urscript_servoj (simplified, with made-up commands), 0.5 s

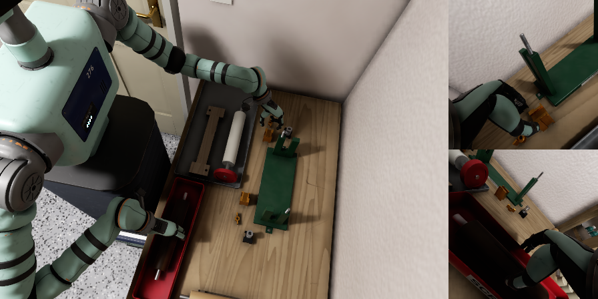R joints -3 49 -46 135 21 -92 95, 275 -207 850, 0 0 -100, 100 -8 0, 57, tips 12 5 104, 18 74 105, 4 75 105. L joints 22 21 -8 86 49 -74 33, 533 227 858, -1 -21 -98, -100 6 0, 28, tips 12 -11 104, 12 -67 105, 5 -36 62. Torso joints 335. Base. Camera 454 -355 1795, -7 44 -90, 98 19 2
right: servoj([-0.0506, 0.8479, -0.7990, 2.3643, 0.3657, -1.6026, 1.6496])
right: rq_move(75)
right: set_thumb([0.012, 0.005, 0.104])
right: set_index([0.018, 0.074, 0.105])
right: set_middle([0.004, 0.075, 0.105])
left: servoj([0.3772, 0.3714, -0.1476, 1.5018, 0.8567, -1.2834, 0.5806])
left: rq_move(166)
left: set_thumb([0.012, -0.011, 0.104])
left: set_index([0.012, -0.067, 0.105])
left: set_middle([0.005, -0.036, 0.062])
set_torso([0.335])
set_base([0.000, 0.000, 0.0000])

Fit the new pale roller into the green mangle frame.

right: servoj([-0.0349, 0.7794, -0.6170, 2.3188, 0.4794, -1.7664, 1.8211])
right: rq_move(54)
right: set_thumb([0.012, 0.001, 0.104])
right: set_index([0.018, 0.078, 0.105])
right: set_middle([0.003, 0.077, 0.105])
left: servoj([0.3769, 0.3718, -0.1471, 1.5038, 0.8572, -1.2849, 0.5815])
left: rq_move(167)
left: set_middle([0.005, -0.037, 0.062])
set_base([0.000, 0.000, 0.0001])
